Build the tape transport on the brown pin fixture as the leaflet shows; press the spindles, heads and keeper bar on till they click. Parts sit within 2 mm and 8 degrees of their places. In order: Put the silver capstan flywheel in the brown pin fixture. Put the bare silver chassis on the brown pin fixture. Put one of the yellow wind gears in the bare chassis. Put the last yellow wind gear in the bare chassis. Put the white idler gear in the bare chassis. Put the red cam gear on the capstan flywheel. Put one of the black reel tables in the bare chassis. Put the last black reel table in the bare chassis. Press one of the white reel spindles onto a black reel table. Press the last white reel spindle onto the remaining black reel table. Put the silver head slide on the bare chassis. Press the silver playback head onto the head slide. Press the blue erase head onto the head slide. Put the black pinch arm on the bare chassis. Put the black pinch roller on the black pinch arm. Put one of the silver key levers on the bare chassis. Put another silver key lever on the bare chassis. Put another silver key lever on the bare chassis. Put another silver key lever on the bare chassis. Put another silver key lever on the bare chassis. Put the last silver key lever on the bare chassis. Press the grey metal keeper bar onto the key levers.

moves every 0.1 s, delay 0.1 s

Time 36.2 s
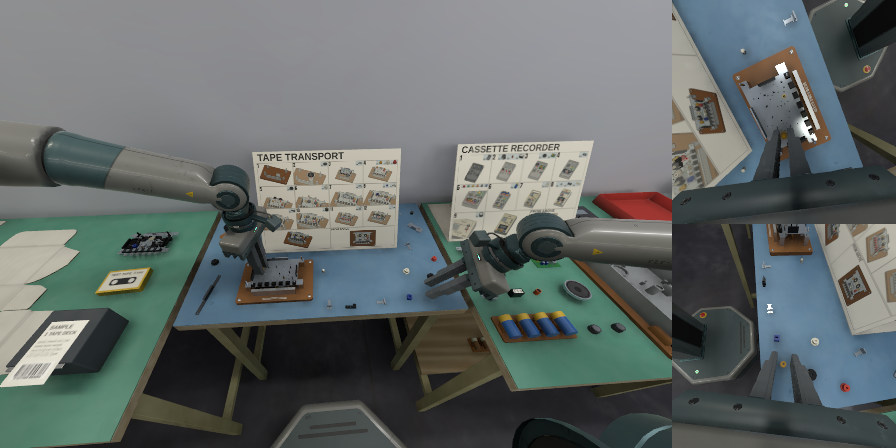C543 R559631323451586511521500598021e658543271 L448628338500600500477500403013e374527313

R499509500e499505505 L487466498500496500500e488480484
R500508500e499507504 L474462496500491500500e478481474
Re500506502 L457463494500484500500e465485462
R499501498500500500482 L445466493500480500506e458490454
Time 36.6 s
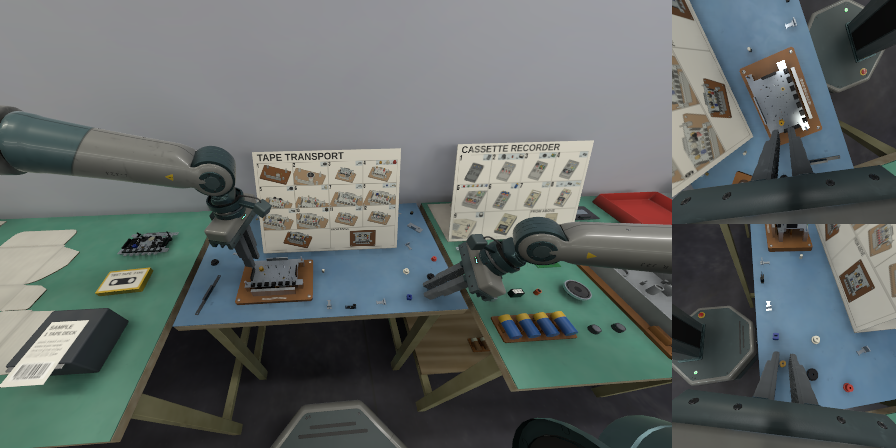C543 R559634324451586511522500598018e657544272 L442617338500600500483500401016e370521308

L437469492500477500500e457495449
L435470492500477500503e459498447
L435470492500476500500e463501447
L436470492499476501504e467503449
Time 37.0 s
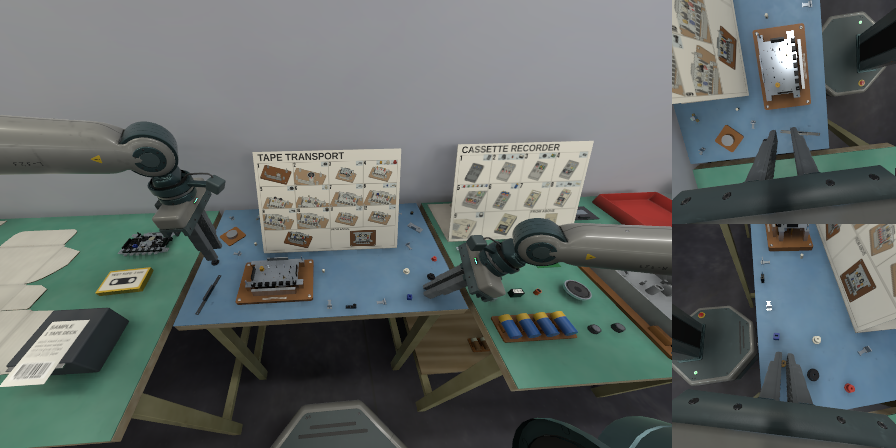C543 R559634323451586511522500598009e658545272 L418605336501600501514500401025e352519286

L438471492499477501500e473505454
L442473493499479501500e477508459
L453480494500483501500e483507468
L465489495500487501500e489506478
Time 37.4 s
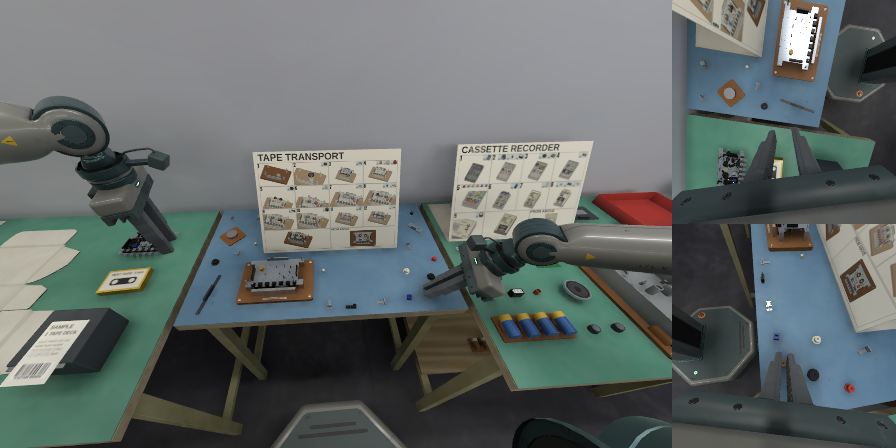C543 R559634324451586511522500598009e658545272 L398596334501600500539500408029e342522270

L480501497
L491509499
L498510499
hold
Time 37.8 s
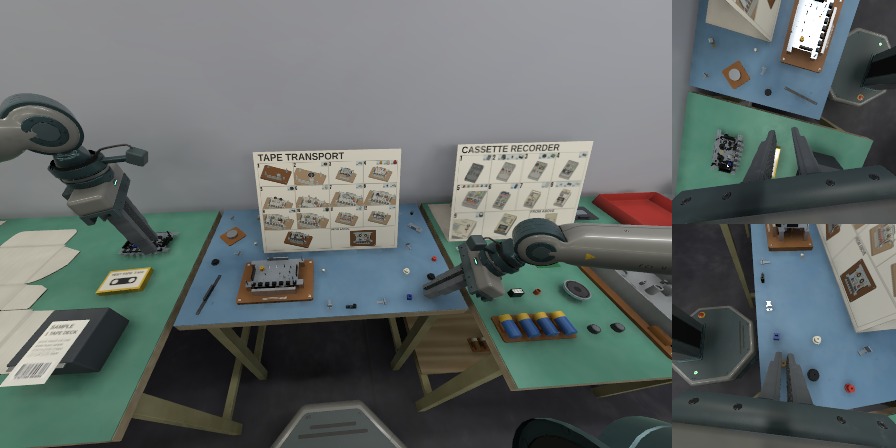C543 R559634324451586511522500598009e658545272 L393597334500600500544500410029e341523267

L500501499
hold
hold
R500488499
R499476500e503501493
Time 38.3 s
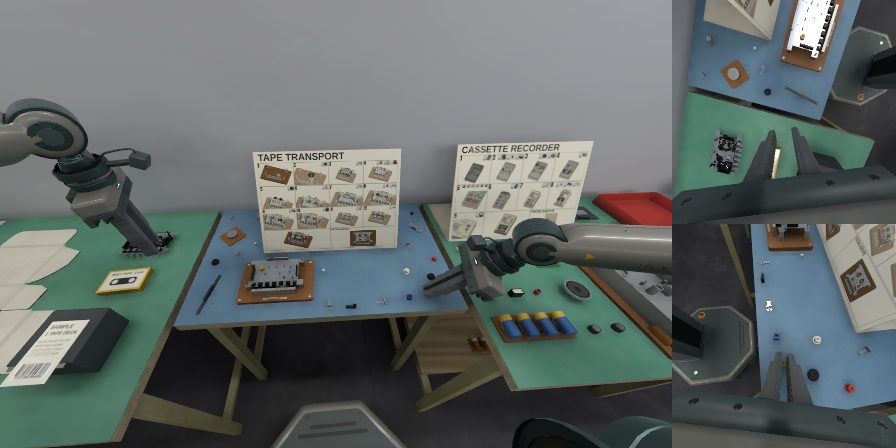C543 R559634324451586511522500598009e658545272 L393598334500600500544500410029e340524267

R496464500e503504492
R489461501500501500500
R471467504500505500500
R452477508500508500500
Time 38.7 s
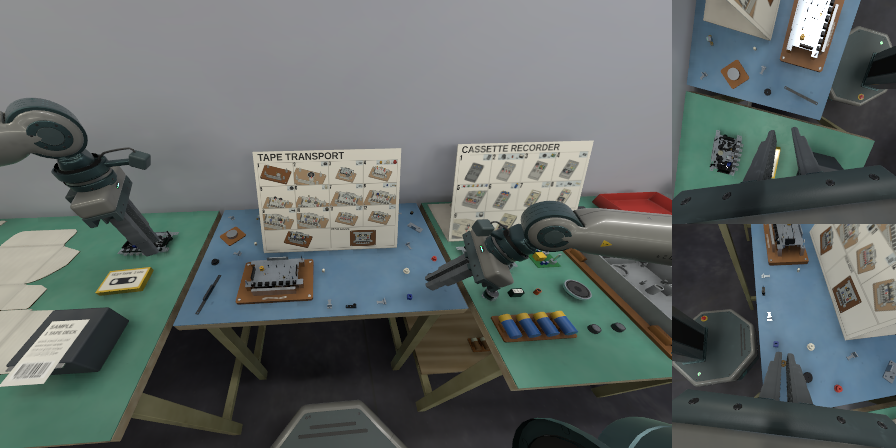C543 R556622324451586511523500597009e658546270 L393598334500600500544500410029e340524267

R437488511501510500500
R430495511501511500500
R427497511501511501500e442485582
R427497511501512501500e434490580
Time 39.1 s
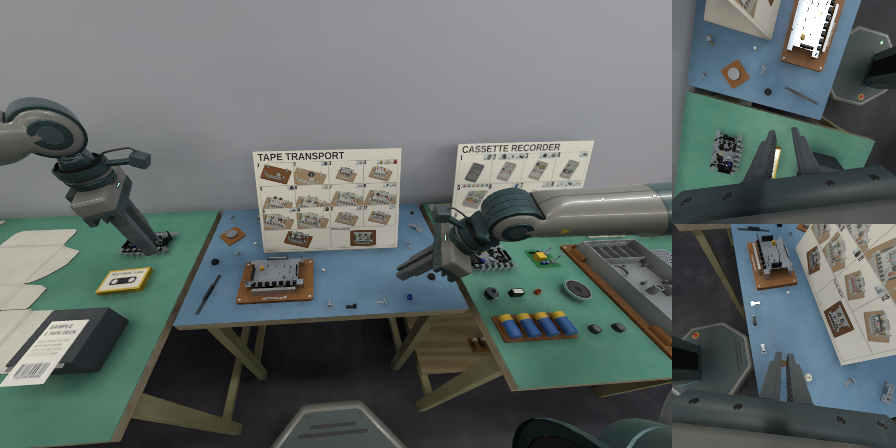C543 R533618329454587518536500593009e643537298 L393598334500600500544500410029e341524267

R427497511500512501500e428496575
R427498511500512501500e424502568
R427498511501512501500e419504561
R428498511501512501500e417505552
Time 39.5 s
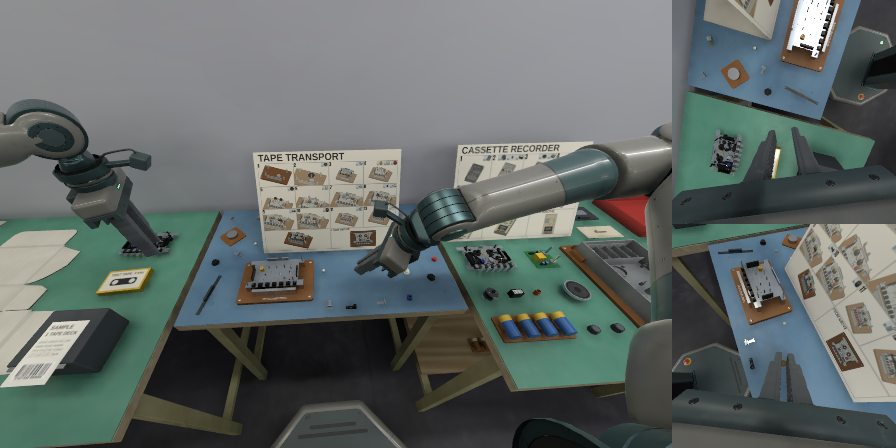C543 R507618333457587524549500587009e618536323 L393598334500600500544500410029e341524267

R428497511501512501500e415505544
R429498511501512501500e417505537
R431497511501511501500e419504529
R435498510501510501500e423505521
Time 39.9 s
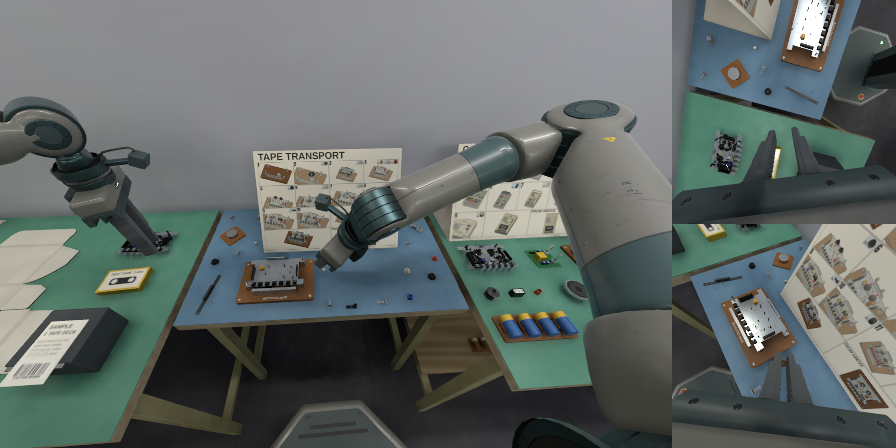C543 R482618338461587530561500580009e588537338 L394598333500600500544500410029e341524267

R448501507501509501500e439507514
R462504505501507501500e454507508
R480508503e474510504
R492512501
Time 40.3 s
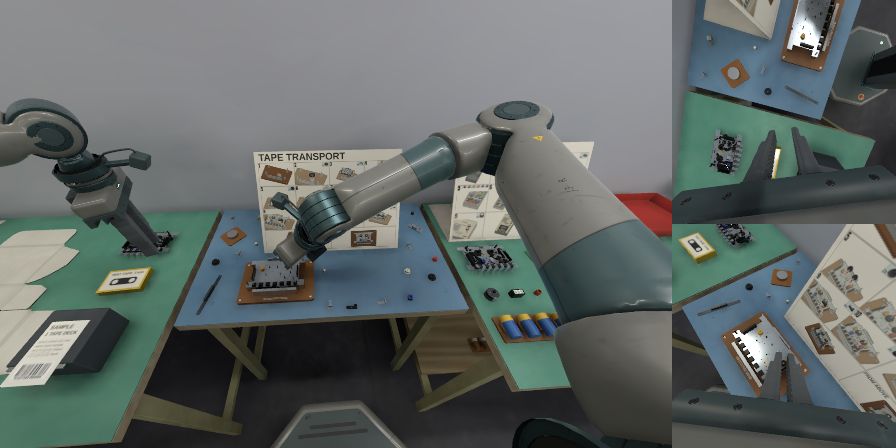C543 R468619340463587534567500574009e573539341 L394598333500600500544500410029e341524267

R499510500500500500500
hold
hold
L500499499500499500500
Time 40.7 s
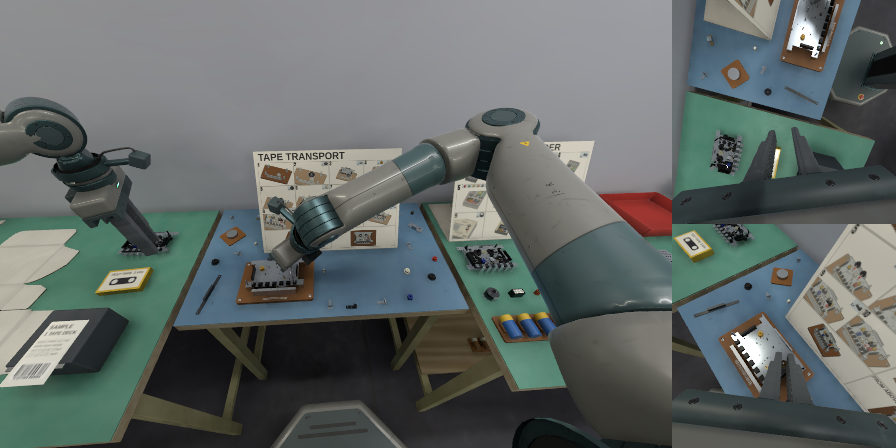C543 R466621341463587534567500574009e569541342 L394598333500600500544500410029e341524267

hold
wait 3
R502499499
hold
hold
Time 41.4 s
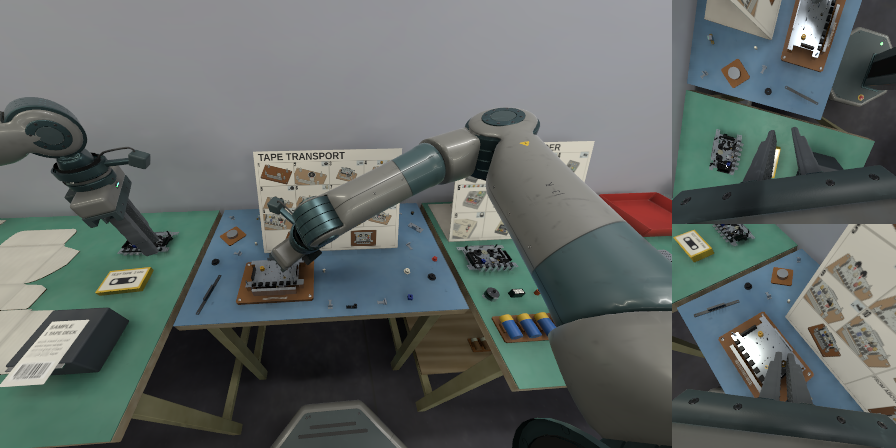C543 R467622341463587534567500574009e570541342 L394598334500600500545500411029e341524267

R502499500
hold
hold
hold
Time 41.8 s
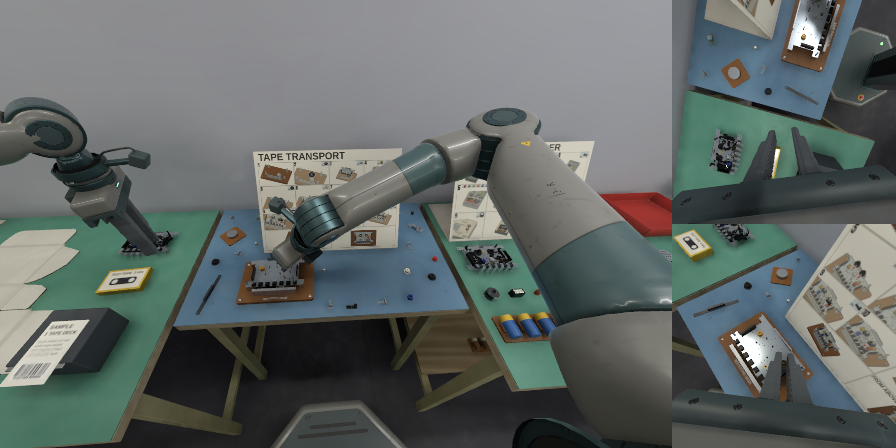C543 R467622341463587534567500574009e570541342 L394598334500600500545500411029e341524267

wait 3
R500500498
R499501498
R499503499
R500504499
R501505499
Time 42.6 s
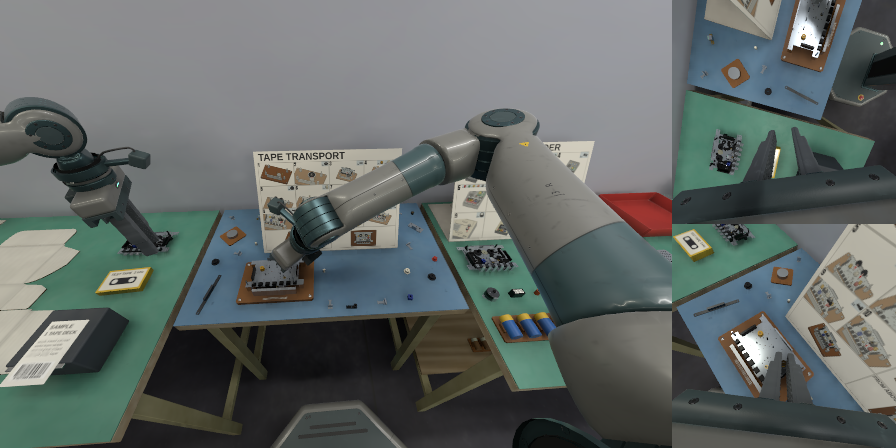C543 R466622341463587534567500574009e569542342 L394598334500600500545500411029e341524267

R501505499
R501505499
R501505499
R501504499
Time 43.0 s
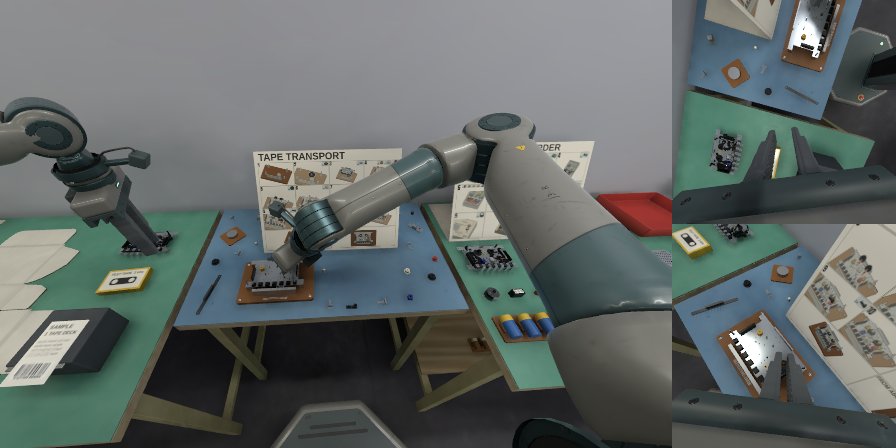C543 R466624341463587534567500574009e569544342 L394598334500600500545500411029e341524267

hold
hold
hold
R501499499500500500510
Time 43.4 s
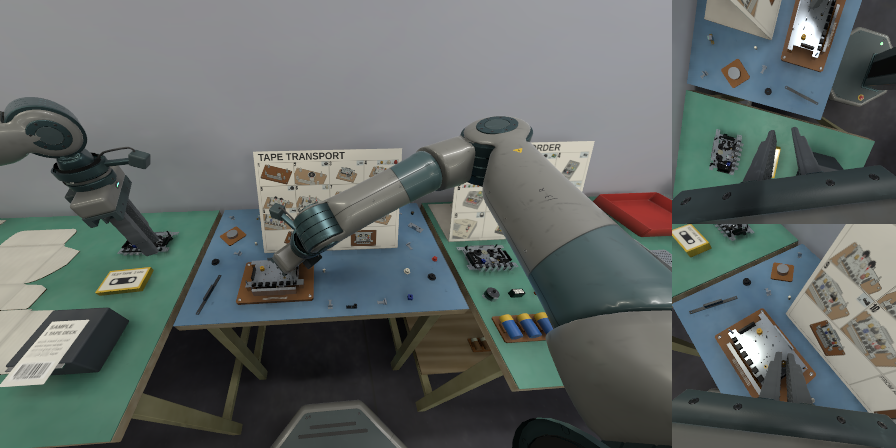C543 R466625341463587534567500574009e569545342 L394598334500600500545500411029e341524267

R501499499500500500504
hold
hold
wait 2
R502488499
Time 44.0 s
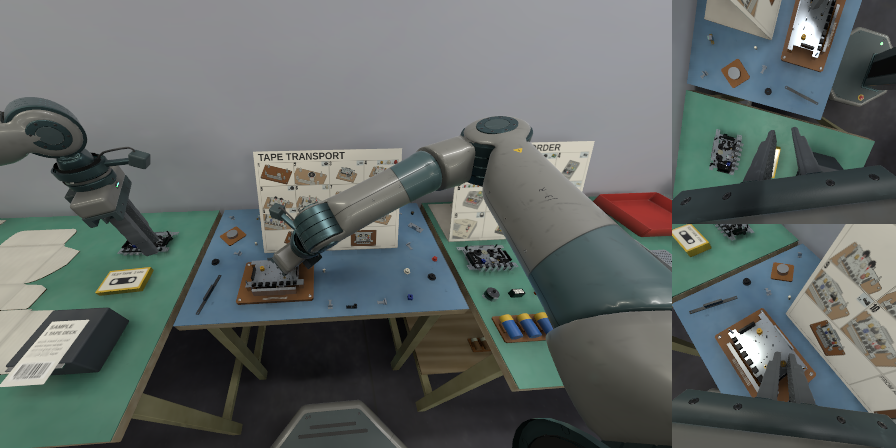C543 R466625341463587534567500574013e569545342 L394598334500600500545500411029e341524267

R506479499e506482498
R524477500498499497500e521475495
R544483500495497494503e538474491
R561491500492496492500e553478487
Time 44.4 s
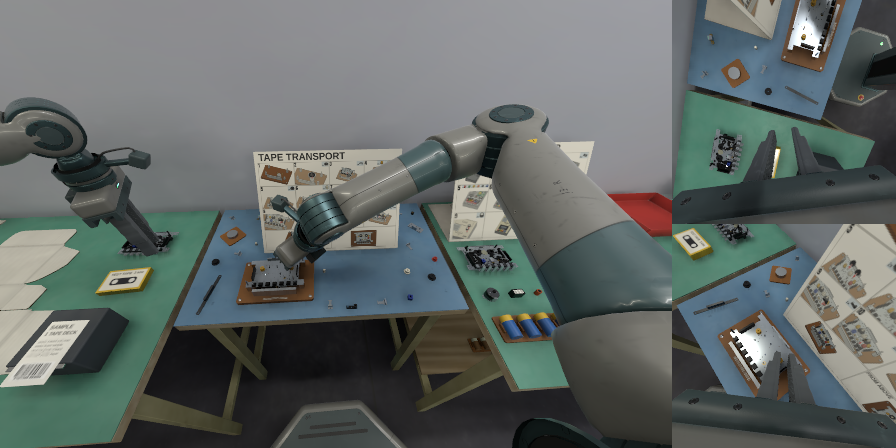C543 R473619341466588532567499575015e576538341 L394598333500600500545500411029e341524267

R570496500491495491504e559480483
R573499500491495490500
R574499499492495490500
R574500499492495489500e555489476
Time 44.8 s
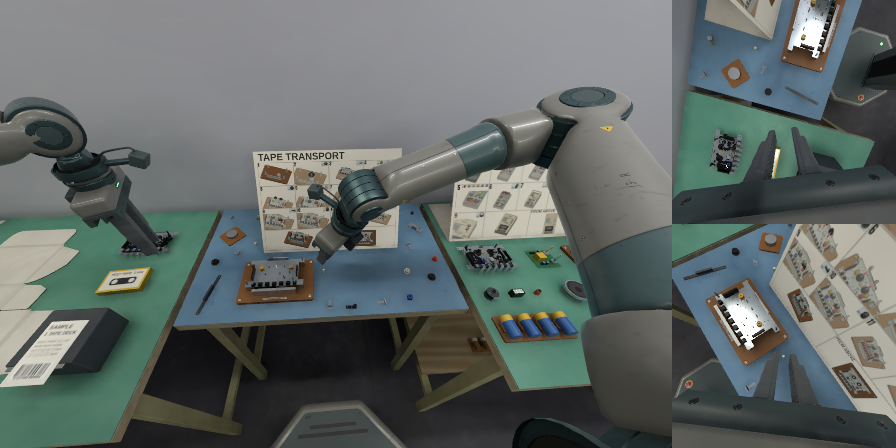C543 R494618341473594522563500578019e591533336 L393598334500600500545500411029e341524267

R575500500492495489504e552490474
R575500500492495488500
R575499500492496488500
R575499500492496488500
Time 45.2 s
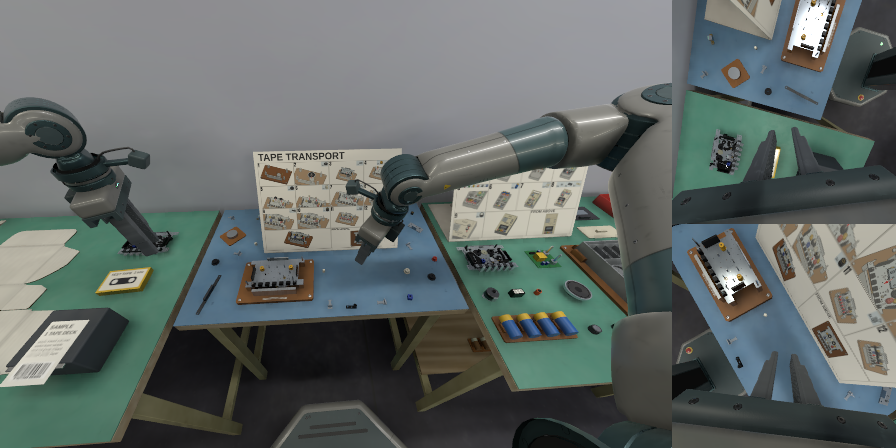C543 R523618341485598511557500582023e614529324 L393598334500600500545500411029e341524267

R573500500492496489500e537497473
R565506500493496490500
R554512500495496491503
R537518500497497493500
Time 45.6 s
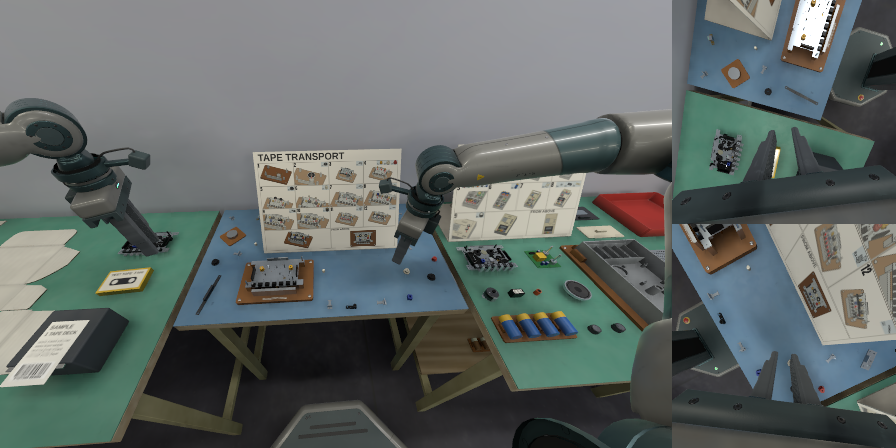C543 R543619341495600502554501584023e624529317 L393598334500600500545500411029e341524267

R521521500
R509522500
R503521500
R501520500
